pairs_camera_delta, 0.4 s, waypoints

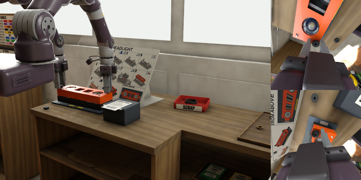R -130 -4 1414, 2 96 27, -9 27 -96, 35. L -379 -25 1498, 2 96 29, -36 27 -89, 35. Base. Camera 470, -1 -96 -27

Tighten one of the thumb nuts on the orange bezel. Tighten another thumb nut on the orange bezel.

R: position x=+1 y=+0 z=+0 rotation rx=-1.1 ry=-52.9 rz=-15.0 | L: position x=+0 y=+0 z=+0 rotation rx=-1.2 ry=-52.8 rz=-15.4 | base forward=+0 left=+0 turn_left=+0.0
